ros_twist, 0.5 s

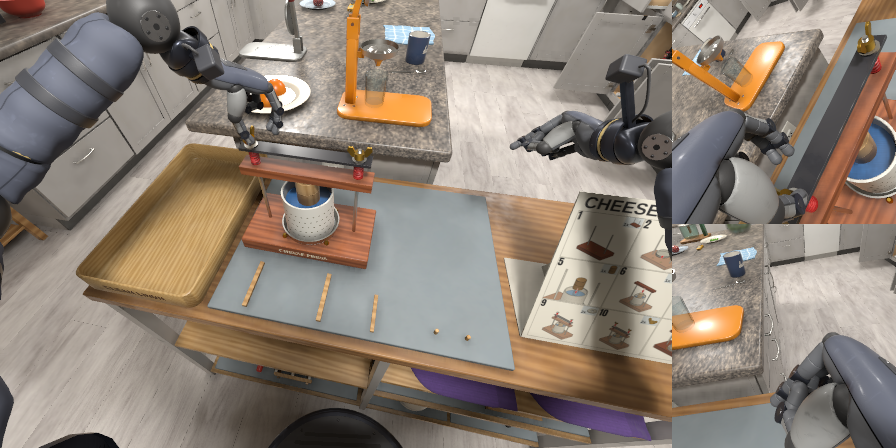R 598 -321 269, 36 59 -72, 85 -52 0, 0, tips 21 44 80, 17 47 124, 6 43 75, -10 40 66, -22 39 60. L 591 161 292, 0 0 -100, -72 70 0, 36, tips 19 -24 124, 24 -75 125, 6 -75 125, -10 -41 66, -21 -40 59. Base. Head 2 51. Camera 126 2 597, 63 2 -77, 4 -100 0

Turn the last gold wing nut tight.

right_twist: {linear: {x: 0.000, y: 0.000, z: 0.000}, angular: {x: 0.00, y: 0.00, z: 0.00}}
right_gripper: {position: 0.000}
right_thumb: {thumb_x: 0.000, thumb_y: 0.000, thumb_z: 0.000}
right_index: {index_x: 0.000, index_y: 0.000, index_z: 0.000}
right_middle: {middle_x: 0.000, middle_y: 0.000, middle_z: 0.000}
right_ring: {ring_x: 0.000, ring_y: 0.000, ring_z: 0.000}
right_little: {little_x: 0.000, little_y: 0.000, little_z: 0.000}
left_twist: {linear: {x: 0.058, y: 0.040, z: -0.002}, angular: {x: 0.00, y: 0.00, z: 0.14}}
left_gripper: {position: 0.045}
left_thumb: {thumb_x: -0.007, thumb_y: 0.008, thumb_z: 0.001}
left_index: {index_x: 0.000, index_y: 0.000, index_z: 0.000}
left_middle: {middle_x: 0.000, middle_y: 0.000, middle_z: 0.000}
left_ring: {ring_x: 0.000, ring_y: 0.000, ring_z: 0.000}
left_little: {little_x: 0.000, little_y: 0.000, little_z: 0.000}
cmd_vel: {linear: {x: 0.000, y: 0.000}, angular: {z: 0.000}}
head: {pan: 0.00, tilt: 0.00}
